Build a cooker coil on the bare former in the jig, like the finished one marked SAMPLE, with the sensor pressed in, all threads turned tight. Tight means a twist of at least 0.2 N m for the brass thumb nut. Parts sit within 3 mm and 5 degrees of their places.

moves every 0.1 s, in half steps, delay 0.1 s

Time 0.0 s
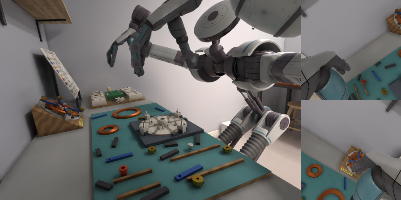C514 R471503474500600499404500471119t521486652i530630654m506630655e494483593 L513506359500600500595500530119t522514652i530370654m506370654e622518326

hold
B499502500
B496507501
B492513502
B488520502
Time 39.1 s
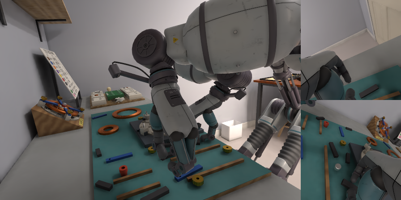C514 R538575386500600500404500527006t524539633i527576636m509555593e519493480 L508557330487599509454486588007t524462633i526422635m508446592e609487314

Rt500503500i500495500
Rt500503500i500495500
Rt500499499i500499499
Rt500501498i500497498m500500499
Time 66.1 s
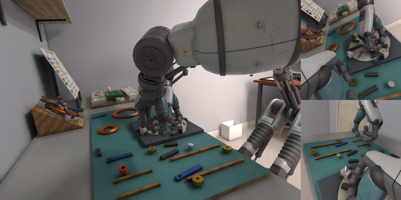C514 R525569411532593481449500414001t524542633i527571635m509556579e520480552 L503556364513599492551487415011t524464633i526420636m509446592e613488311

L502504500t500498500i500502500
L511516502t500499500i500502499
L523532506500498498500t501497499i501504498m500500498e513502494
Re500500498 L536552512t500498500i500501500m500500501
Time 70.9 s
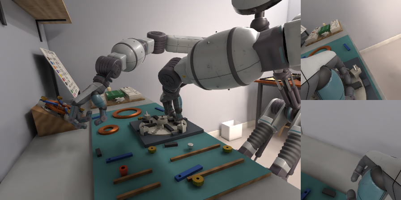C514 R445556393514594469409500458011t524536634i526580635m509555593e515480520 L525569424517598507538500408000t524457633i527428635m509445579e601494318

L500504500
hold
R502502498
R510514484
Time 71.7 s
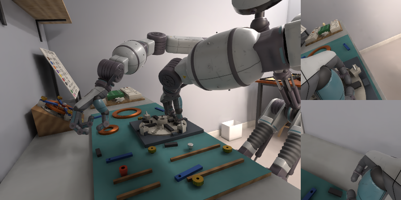C514 R449563385515594469409500458011t524536634i526580635m509555593e514483511 L525569424517598507539500408000t524457633i527428635m509445579e601495317

R515564471e500522465
R505546491
R504534499
R498514500
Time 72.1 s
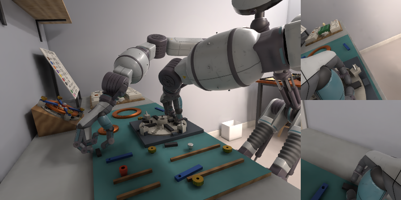C514 R452575379515594469409500458011t524536634i526580635m509555593e514487507 L525569424517598507539500408000t524457633i527428636m509445579e601495317

hold
hold
hold
R498500500t500503500i500496500 Lt501496498i501503498
R498498498t500505500i500495500 Lt500499500i500501500
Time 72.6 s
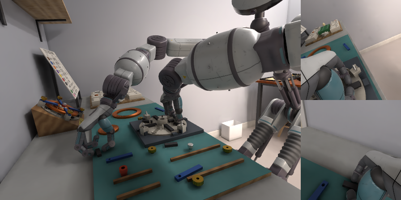C514 R452575379514594469409500458010t524536633i526580635m509555593e514488506 L525569424517598507539500408000t524457633i527428636m509445579e601495317

Ri500495500 Lt500501500i500499500
Ri501495500 L500498500
Rt500502500i501495500 L500482500t500502500i500498500
Rt500502500i501495500 L500458498500502500500t500503500i499496500m500501503e504474499
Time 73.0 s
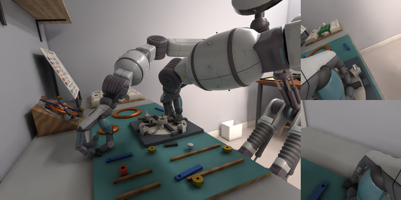C514 R452575379514594469409500458003t524541633i527573636m509555593e514488506 L525568424517598507538500408002t524458633i527427636m509445579e602494317

Rt500498500i500499500 L505428483498508502500t500506500i499493500m500500507
Rt500501498i500498498m500500499 L510408462497512507500m500501510
Rt501504497i501496497m500499496 L518416428497518509500m500501509e554476471
R500496500t501507497i501495497 L526438398497522509500m500500507e567490465
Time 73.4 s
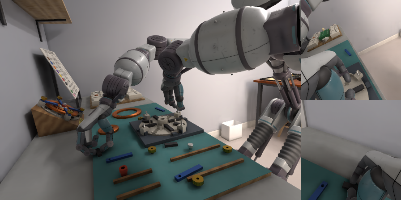C514 R452575379514594469409500458002t524541632i527571635m509555591e514488506 L527552416513599504531500405010t524463633i526420636m509446588e608488314

R500480500t501506498m500500496 L531468379497524509500e577508461
R504460501500506500500t501506499i501494498m500500496 L531488371497526509500e579512463
R522434511500518500500m500500496 L531498369497526509500m500500501e578514467
R549422524500532500500i501493497m500500496 L533500371497524509500e574516471
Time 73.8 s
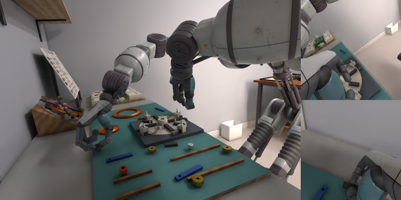C514 R453568380513594468407500463000t524542633i527571635m509554586e515481508 L532548390505600501513501401011t524464633i526420636m509446592e625490306

R577430538502546500500t501507498m500500496e509440541 L532500377497522507500e567516479
R599456548502554500500i501493497m500500496 L530500386497518507500e558508482
R606482551502558500500 L519502410498512502500
R606492551502560500500m500501497 L512502439498508500500
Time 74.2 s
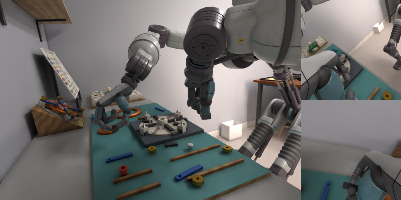C514 R471557389500593465400499499000t524542633i527571636m509554581e517469516 L538547367500600501501501400011t524464633i526420636m509446592e638493302

R610504553504560497500e509470482 L507504468
R610502553504558497500e510470472
R604502550504548499500e509476468 L500500498
R590502544506536499500e507482470
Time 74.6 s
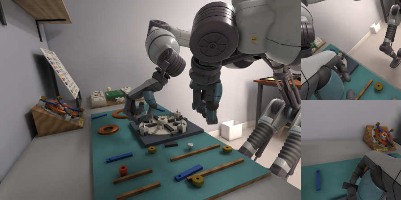C514 R493557399486593466408500538000t524542633i527571636m509555579e519464513 L539547363500600500499500400011t524464633i526420636m509446592e639493301

R564504530506524499500 L500502500500500500500
R537502516504512497500
R517504507
R505502503502502498500
